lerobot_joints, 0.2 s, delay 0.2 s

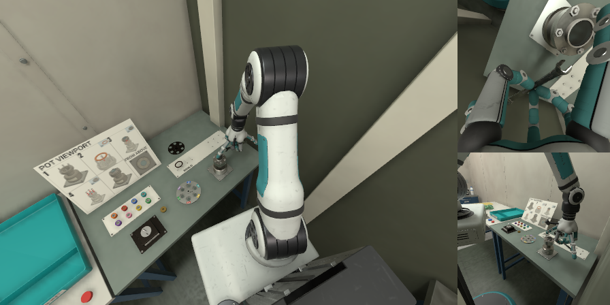R joints 14 30 114 3 33 -17, 542 -116 143, 6 1 -100, 100 0 6, 8, tips 0 -12 132, 114 -37 128, 7 9 131, -7 10 131, -110 -36 130. Torso joints 807. Camera 11 156 885, 55 -24 -80, -40 -92 0
{"j1.pos": 14.5, "j2.pos": 30.2, "j3.pos": 113.9, "j4.pos": 3.1, "j5.pos": 32.5, "j6.pos": -17.0, "grip.pos": 5, "thumb_x.pos": 0.0, "thumb_y.pos": -12.4, "thumb_z.pos": 132.1, "index_x.pos": 113.6, "index_y.pos": -36.8, "index_z.pos": 127.8, "middle_x.pos": 7.1, "middle_y.pos": 9.0, "middle_z.pos": 131.3, "ring_x.pos": -6.9, "ring_y.pos": 9.7, "ring_z.pos": 131.5, "little_x.pos": -110.1, "little_y.pos": -35.5, "little_z.pos": 130.4, "t1.pos": 807.1}

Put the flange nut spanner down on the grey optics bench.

{"j1.pos": 16.5, "j2.pos": 33.9, "j3.pos": 110.1, "j4.pos": 0.4, "j5.pos": 33.8, "j6.pos": 4.9, "grip.pos": 3, "thumb_x.pos": 0.0, "thumb_y.pos": -9.4, "thumb_z.pos": 129.7, "index_x.pos": 112.9, "index_y.pos": -36.3, "index_z.pos": 128.7, "middle_x.pos": 6.1, "middle_y.pos": 7.4, "middle_z.pos": 130.1, "ring_x.pos": -6.3, "ring_y.pos": 8.0, "ring_z.pos": 130.4, "little_x.pos": -111.9, "little_y.pos": -36.0, "little_z.pos": 128.4, "t1.pos": 807.0}
